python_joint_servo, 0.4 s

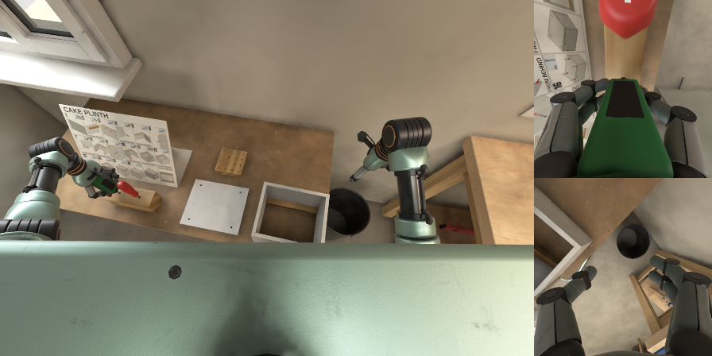R joints 1 15 116 13 -107 57, 434 -302 272, 15 -4 -99, 62 -78 12, 74, tips 0 -46 145, 12 45 146, -12 45 147. L joints 16 40 50 41 -75 -37, 428 588 137, 0 -2 -100, -98 19 0, 35, tips 0 27 145, 12 -25 146, -12 -25 146. Torso joints 914. Base. Camera 113 1 894, 42 0 -91, 1 -100 0
right.servo_j([0.009, 0.265, 2.023, 0.230, -1.874, 0.999])
right.gripper.move(0.074)
right.move_thumb(0.000, -0.046, 0.145)
right.move_index(0.012, 0.045, 0.146)
right.move_middle(-0.012, 0.045, 0.147)
left.servo_j([0.284, 0.701, 0.865, 0.711, -1.314, -0.647])
left.gripper.move(0.035)
left.move_thumb(0.000, 0.027, 0.145)
left.move_index(0.012, -0.025, 0.146)
left.move_middle(-0.012, -0.025, 0.146)
torso.move(0.914)
base.move(0.000, 0.000, 0.000)

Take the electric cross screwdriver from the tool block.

right.servo_j([0.009, 0.264, 2.024, 0.229, -1.874, 0.998])
left.servo_j([0.271, 0.714, 0.897, 0.724, -1.334, -0.635])
left.gripper.move(0.020)
left.move_thumb(0.000, -0.016, 0.121)
left.move_index(0.012, 0.010, 0.130)
left.move_middle(-0.012, 0.010, 0.130)
